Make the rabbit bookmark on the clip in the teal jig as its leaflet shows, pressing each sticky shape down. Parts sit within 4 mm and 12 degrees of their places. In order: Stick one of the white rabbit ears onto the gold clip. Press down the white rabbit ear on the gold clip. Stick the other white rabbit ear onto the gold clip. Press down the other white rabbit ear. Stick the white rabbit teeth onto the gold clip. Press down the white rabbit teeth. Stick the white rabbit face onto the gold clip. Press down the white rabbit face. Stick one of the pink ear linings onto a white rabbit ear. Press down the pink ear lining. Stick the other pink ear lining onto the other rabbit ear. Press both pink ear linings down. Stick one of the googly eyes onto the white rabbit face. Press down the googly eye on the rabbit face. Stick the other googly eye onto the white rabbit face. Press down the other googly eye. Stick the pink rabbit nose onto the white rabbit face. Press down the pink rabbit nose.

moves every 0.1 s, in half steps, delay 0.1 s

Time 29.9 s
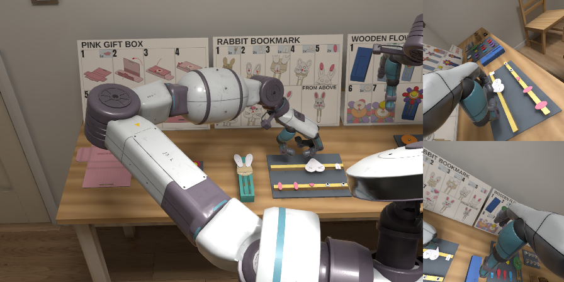C543 R614686508501600500516500599119t521486652i530630654m506630655e712664436 L565746506499600499400499502008t524462633i526421635m509446593e445664456

L602512493502492499500
L592514494501492497500e571486545
L571516496501494497500
L550514496501494497500
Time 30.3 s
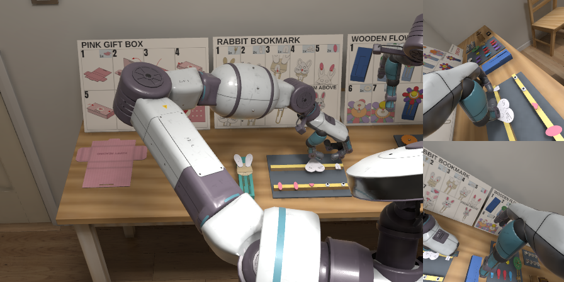C543 R615686508501600500516500599119t521486652i530630654m506630655e712664436 L586748504499600500400499497008t524462633i526421635m509446593e460658467

L525508499
hold
hold
hold
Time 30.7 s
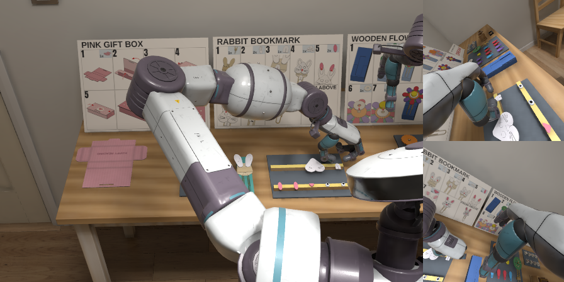C543 R614686508501600500516500599119t521486652i530630654m506630655e712664436 L593750504500600500400500494008t524462633i526421635m509446593e466657470

hold
hold
L500508494
L500514489
L499520487500498500500
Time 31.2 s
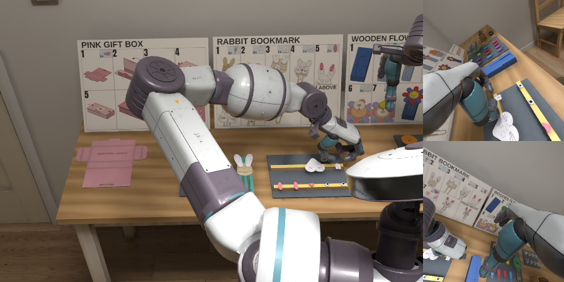C543 R614686508501600500516500599119t521486652i530630654m506630655e712664436 L593750504500600500400500494008t524462633i526421635m509446593e466657470

L501518491
L500514496500498500500
L499512498
L500506500500498500500
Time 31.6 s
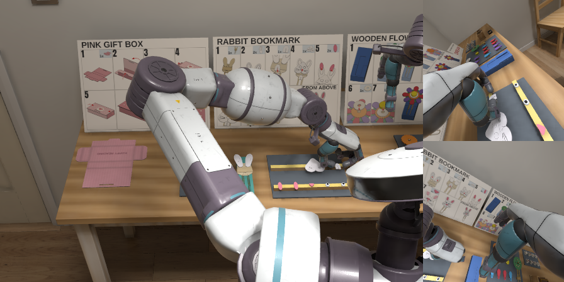C543 R614686508501600500516500599119t521486652i530630654m506630655e712664436 L593754502500600500400500493008t524462633i526421635m509446593e466657470

hold
hold
Lt500497500i500501500
Lt500494500i500505500
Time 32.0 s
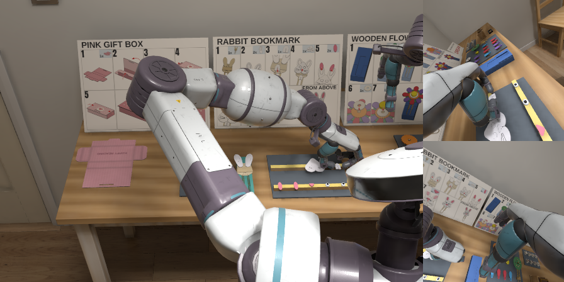C543 R614686508501600500516500599119t521486652i530630654m506630655e712664436 L593754502500600500400500492008t524462633i526421635m509446593e466657470

hold
Li500504501
Lt500502501i500504501
Lt500503500i500505500
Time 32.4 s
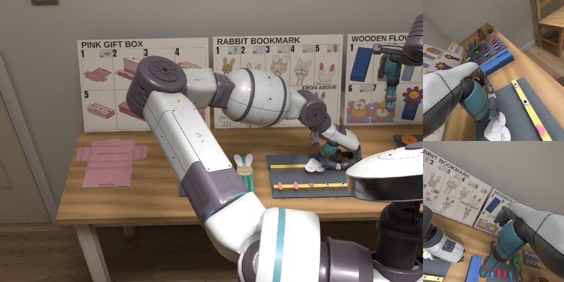C543 R614686508501600500516500599119t521486652i530630654m506630655e712664436 L593754502500600500400500492001t524457633i527426635m509446593e466657470

Lt500501500i500501500
L498504501t500498499i500502498m500500498
Lt501496499m500501496
Li501503499
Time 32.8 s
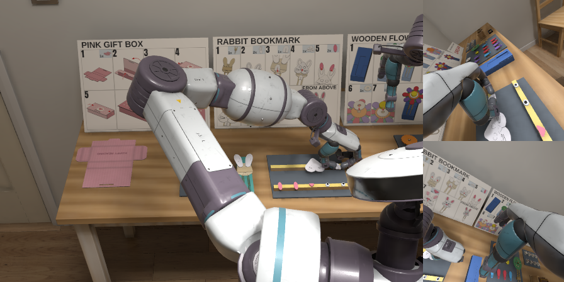C543 R615686508501600500516500599119t521486652i530630654m506630655e712664436 L593754502500600500400500492001t524458633i527427635m509446592e467657470

Lm500500496
Lm500500496
Lt500497499m500500496
Lm500500496
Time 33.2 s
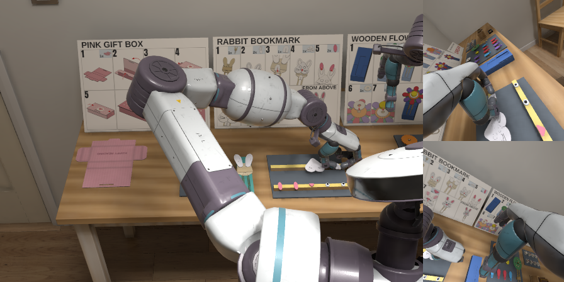C543 R614686508501600500516500599119t521486652i530630654m506630655e712664436 L593754502500600500400500492001t524458633i527427635m509446586e466657470

hold
Lm500499497
L498500501
L498498501
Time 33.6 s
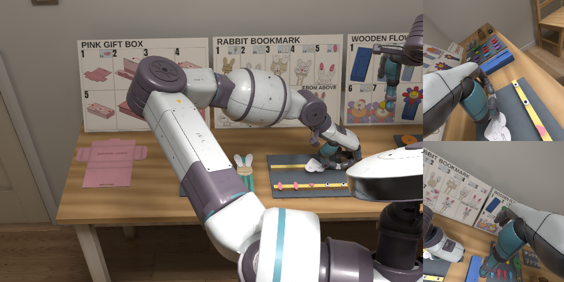C543 R614686508501600500516500599119t521486652i530630654m506630655e712664436 L593754502500600500400500492001t524457633i527427635m509445582e466657470

L500496500
L500494500t501498499
L500488500t501499500i500502499m500500502
L497482499
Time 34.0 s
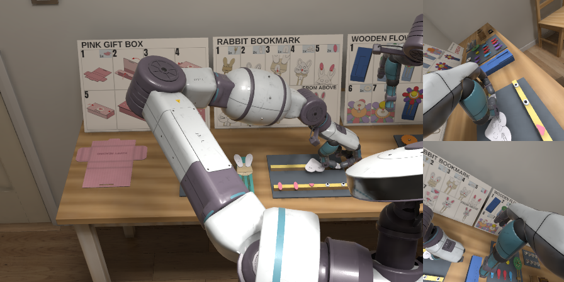C543 R614686508501600500516500599119t521486652i530630654m506630655e712664436 L592753502500600500400500492001t524458633i527428636m509445581e466657470

L484474498m500500503
L466468494t500497499i500503499
L434470489500498500500
L407476487
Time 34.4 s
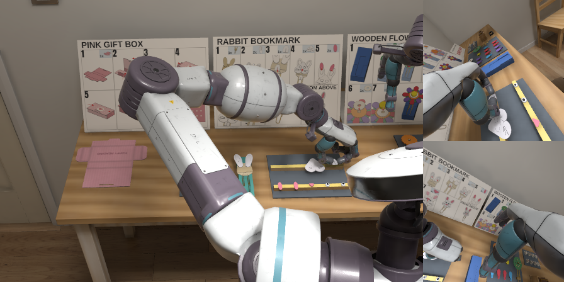C543 R615686508501600500516500599119t521486652i530630654m506630655e712664436 L588748501500600500400500492001t524458633i527428636m509445585e462655467

L389484485498498501500
L385488485498498501500
L384494483
L384498483499498503500t500496498m500500499
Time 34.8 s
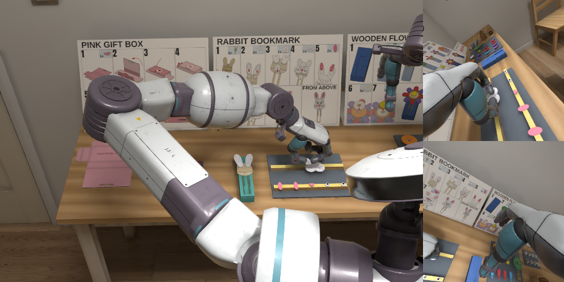C543 R614686508501600500516500599119t521486652i530630654m506630655e712664436 L566745498500600500400500490001t524458634i527428636m509445585e444658453

L382502483i501504498m500500498
L382504483498498501500
L387506484498498501500m500500498
L395510485
